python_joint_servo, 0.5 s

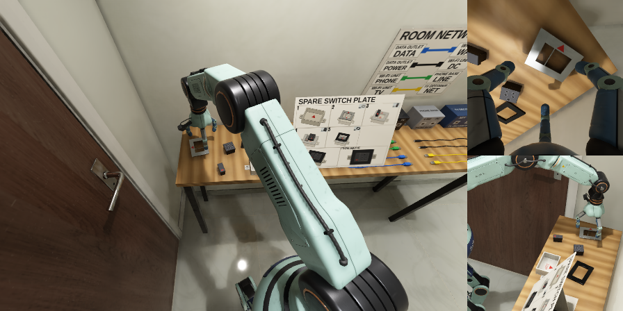R joints -6 52 61 -1 59 15, 636 68 78, 1 0 -100, 99 -15 1, 107, tips 0 -62 147, 53 31 147, -53 31 147. Torso joints 289. Base. Camera 40 181 712, 56 -24 -79, -40 -92 0
arm.servo_j([-0.104, 0.915, 1.068, -0.014, 1.026, 0.257])
arm.gripper.move(0.107)
arm.move_thumb(0.000, -0.062, 0.147)
arm.move_index(0.053, 0.031, 0.147)
arm.move_middle(-0.053, 0.031, 0.147)
torso.move(0.289)
base.move(0.000, 0.000, 0.000)

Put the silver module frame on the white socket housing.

arm.servo_j([-0.112, 0.997, 0.945, -0.015, 1.080, 0.266])
